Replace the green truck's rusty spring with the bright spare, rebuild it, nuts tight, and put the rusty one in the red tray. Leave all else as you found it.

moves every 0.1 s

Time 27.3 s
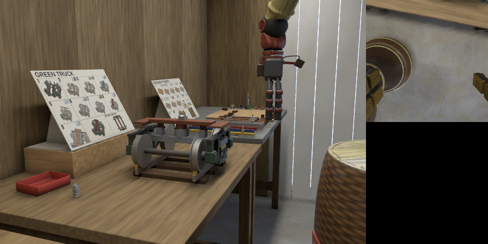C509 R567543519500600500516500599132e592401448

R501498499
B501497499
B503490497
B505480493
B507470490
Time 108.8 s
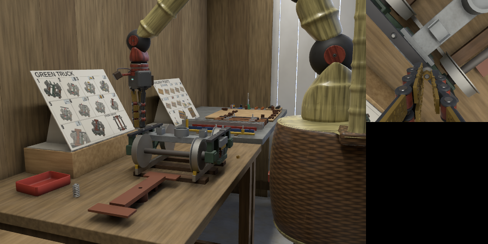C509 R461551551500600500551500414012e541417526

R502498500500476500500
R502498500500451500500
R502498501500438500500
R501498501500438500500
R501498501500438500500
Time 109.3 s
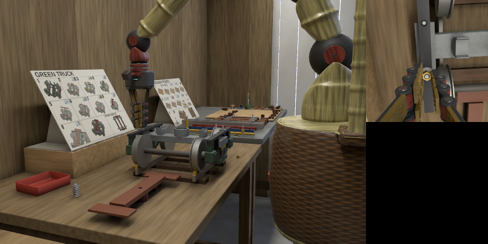C509 R461551551500600500596500472011e541417525

R501498501500438500500
R501498501500438501500
R501498501500437501500
R501498501500437501500
R501498501500438500500
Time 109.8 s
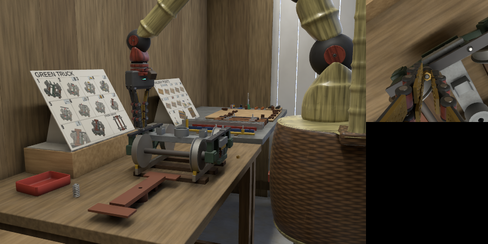C509 R461551551500600499569501572011e541417526

R500498501500438500500
R500498500500437501500
R500498500500437501500
R500498500500438501500
R500498500500438501500
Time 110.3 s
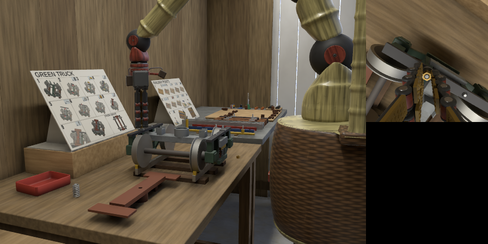C509 R461551551500600499468501595011e541417526

R500498500500438501500
R501498500500438501500
R501498500500437501500
R501498499500437501500
R501498499500438501500
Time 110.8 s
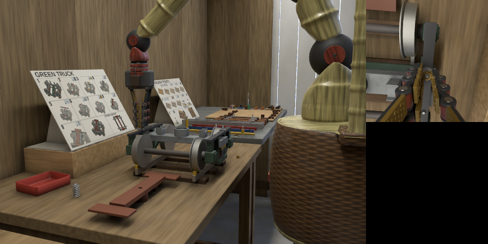C509 R461550551500600500401500515011e541417525

R501498499500438500500
R501498499500438500500
R501498500500437500500
R501498500499441501515
R502498500499462500509
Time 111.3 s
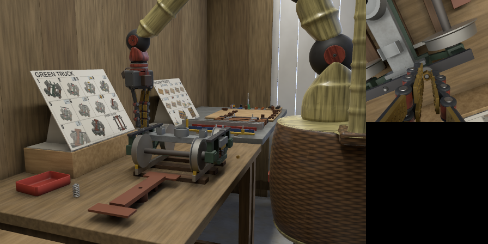C509 R461550551500600500440500420011e541417525

R502498500500485500500
R502498500500497500500
hold
hold
R501498501500505500500
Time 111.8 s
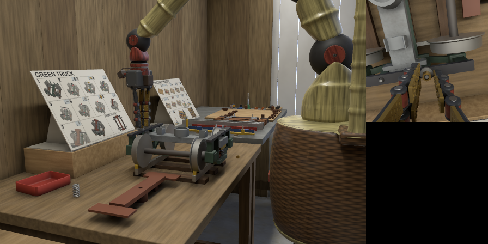C509 R461550551500600500451500413021e541417525

R501498500500525500500
R501498500500546500500
R501498500500559501500
R501498501500562500500
R502499501500563500500
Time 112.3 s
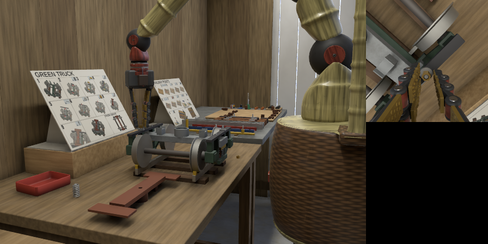C509 R461550551500600500405500469021e541417525

R502499501500563500500
R502499500500562500500
R501498500500562500500
R501498500500562500500
R501498501500563500500
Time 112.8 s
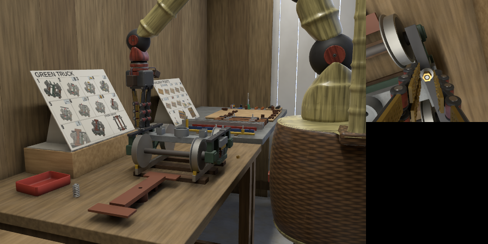C509 R461550551500600500429500570021e541417525

R502498501500563500500
R502498501500562500500
R501498500500562500500
R501498500500562500500
R501499500500562500500
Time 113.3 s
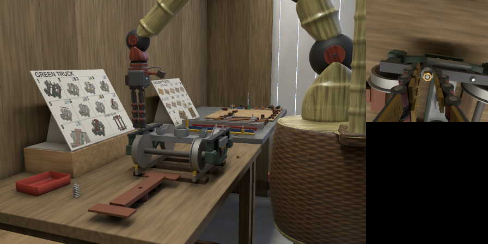C509 R461550551500600500530500595021e541417525

R502499501500562501500
R502498501500563501500
R502498501499563500500
R501498500499562500500
R501499500500562500500
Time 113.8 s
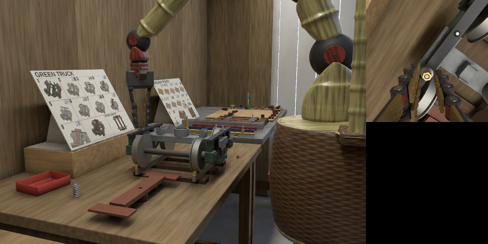C509 R461550551500600499598500518021e541417525

R501498500500562500500
R502498500500563500500
R502498501500563500500
R501498501500558500486
R501498501500538500500
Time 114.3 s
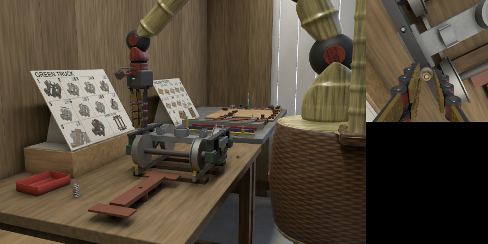C509 R461550551500600500562500422021e541417525

hold
hold
R501499500500500501500
hold
hold
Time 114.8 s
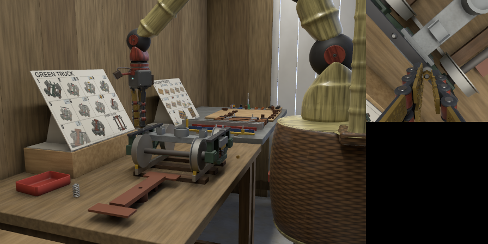C509 R461550551500600500551500414012e541417525

hold
hold
hold
hold
hold
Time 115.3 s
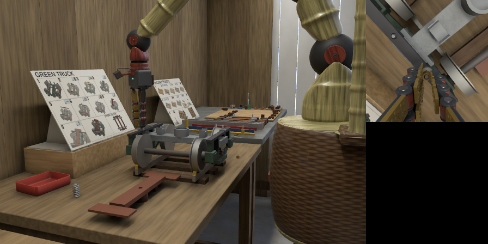C509 R461550551500600500551500414011e541417525

R501498501500476500500
R501498501500452500500
R501498500500438500500
R501498500500437501500
R501498500500437501500
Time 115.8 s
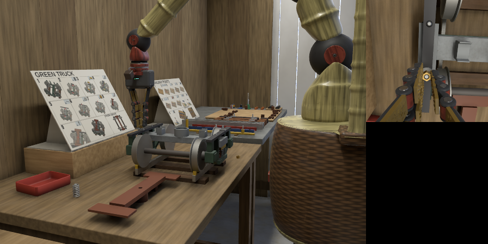C509 R461550551500600500598500482010e541417525

R500498500500437500500
R500498500500438500500
R500498500500438500500
R501498500500437501500
R501498500500437500500
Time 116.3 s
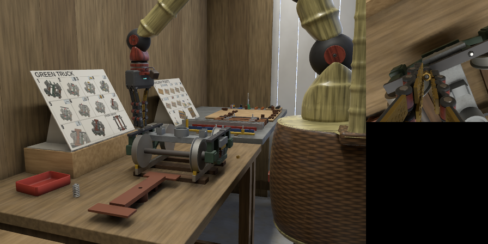C509 R461550551500600500561500579010e541417525

R501498500500438500500
R501498500500438500500
R501498500500438500500
R501498500500437500500
R501498500499437500500
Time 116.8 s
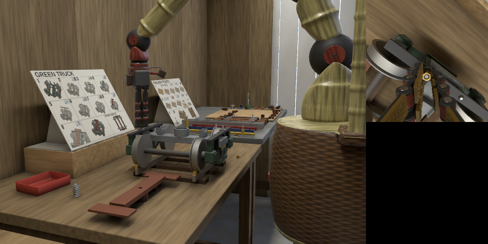C509 R461550551500600500458500591010e541417525

R501498500500438500500
R501498500500438500500
R501498500500438500500
R501498500500437500500
R502498500500437500500
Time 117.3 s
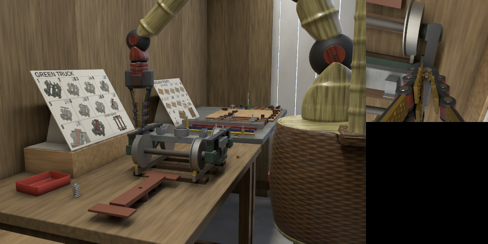C509 R461550551500600500400500504010e541417525

R502498500500438500500
R502498500500438500500
R502498500500438500500
R501498500500441500514
R501498501500462500510
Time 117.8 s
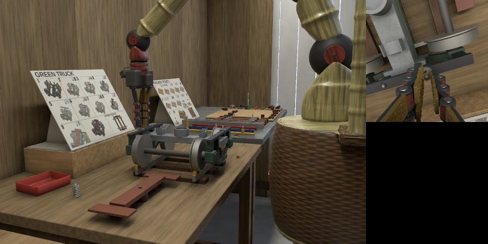C509 R461550551500600500446500416010e541417525

R501498501500484500500
hold
hold
hold
R502498500500504500500
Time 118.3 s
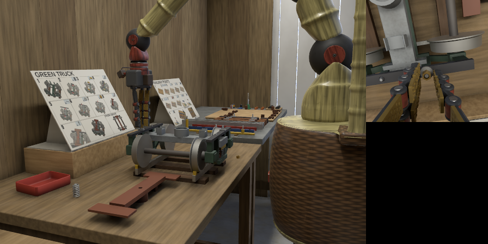C509 R461550551500600500451500413021e541417525

R502498500500524500500
R502498500500547500500
R501499501500560501500
R501499501500562501500
R502499501500562500500
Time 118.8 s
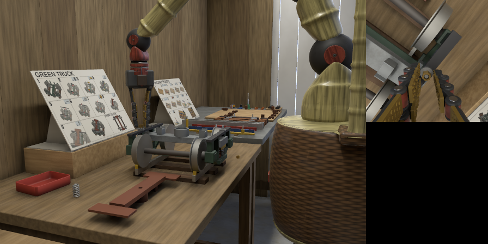C509 R461550551499600500402500480021e541417525

R502498500499563500500
R501498500500563500500
R501498501500562500500
R501498501500562500500
R502498501500562500500
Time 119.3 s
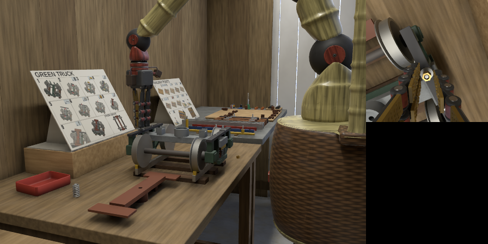C509 R461550551500600500437500578021e541417525

R502498500500562500500
R501498500500562500500
R501499500500563500500
R501499501500563500500
R502499501500562500500
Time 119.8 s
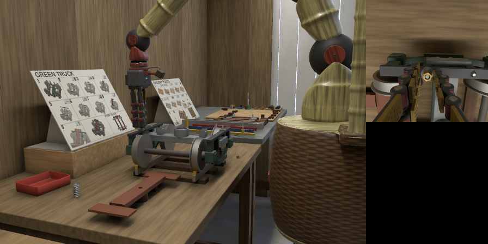C509 R461550551500600500540500592021e541417525

R502498501500562501500
R502498500500563501500
R501498500499563501500
R501498500499562500500
R501498501500562500500
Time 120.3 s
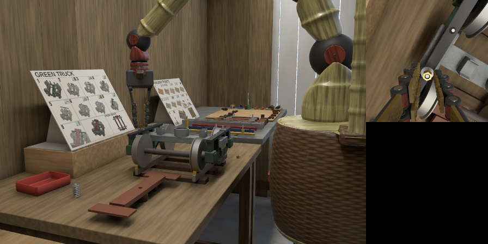C509 R461550551500600500600500507021e541417525

R501498501500562500500
R501498500500562500500
R502498500500562500500
R502499500500559500486
R502499500500539500500
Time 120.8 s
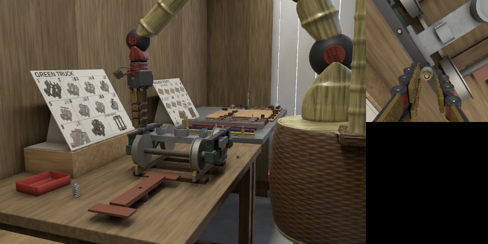C509 R461550551500600500556500417021e541417525

hold
R501498501
R501498501500500501500
hold
hold
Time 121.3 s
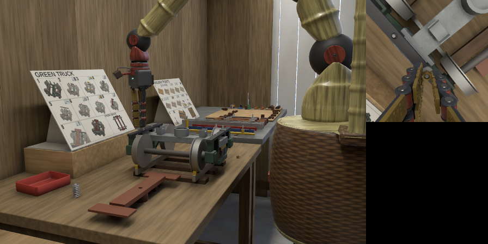C509 R461550551499600500551500414012e541417525

hold
hold
hold
hold
hold
hold
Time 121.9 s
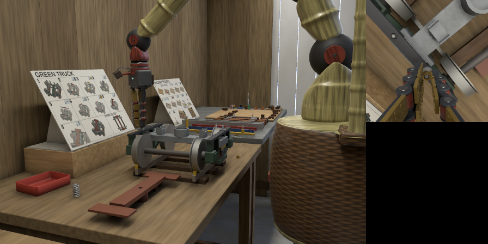C509 R461550551500600500551500414011e541417525

R501498501500477500500
R501498501500454500500
R501498501500442500500
R501498501500442500500
R501498500500441500500
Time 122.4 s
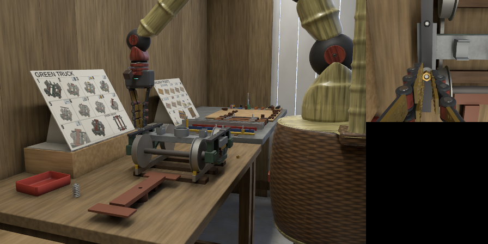C509 R461550551500600500597500477010e541417525

R501498500500441500500
R500498500500441500500
R500498500500441500500
R500498500500441500500
R501498500500441500500
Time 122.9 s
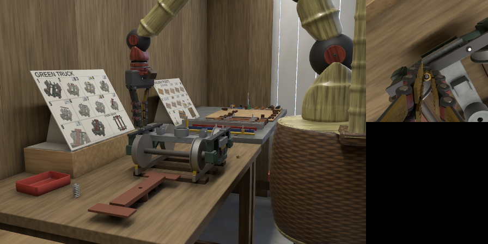C509 R461550551500600500570500572010e541417525

R501498500500441500500
R501498500500441500500
R501498500500441500500
R501498500500442500500
R501498500500442500500
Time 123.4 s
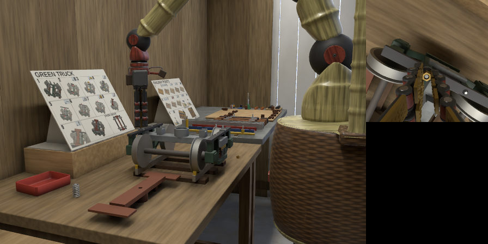C509 R461550551500600500475500597010e541417525

R501498500500441500500
R501498500500441500500
R501498500500441500500
R501498500500441500500
R501498500500441500500
